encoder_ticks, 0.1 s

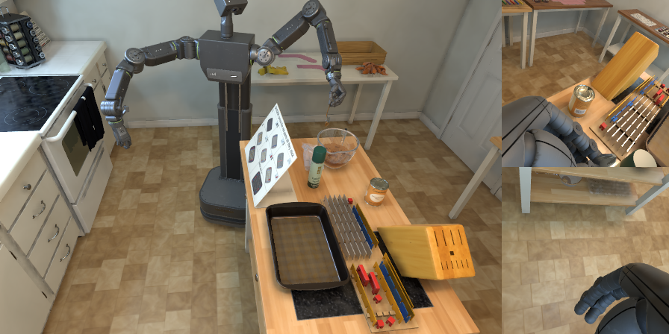R joints 95 42 -127 55 -60 62 124, 571 -394 982, -27 -44 -85, 43 74 -52, 30, tips 13 18 105, 20 60 105, 5 61 105, -8 34 55, -18 33 50. L joints 18 139 -50 112 137 -9 78, 415 563 1245, 73 -37 -58, -22 -92 32, 0, tips 12 -33 104, 19 -40 104, 4 -43 105, -9 -36 47, -18 -36 43. Torso joints 833. Base. Camera 1678 447 1894, -75 -14 -64, -20 98 3
3126,2523,600,2669,1365,2756,3462,30,13,18,105,20,60,105,5,61,105,-8,34,55,-18,33,50,2248,3634,1480,3319,3602,1947,2937,0,12,-33,104,19,-40,104,4,-43,105,-9,-36,47,-18,-36,43,833,0,0,2048

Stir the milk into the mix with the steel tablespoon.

3127,2523,600,2670,1365,2757,3463,30,13,18,105,20,60,105,5,60,106,-8,33,55,-18,33,50,2180,3650,1561,3294,3565,1799,3028,0,20,-68,81,12,-18,90,4,-28,95,-9,-36,46,-18,-36,43,833,0,0,2048
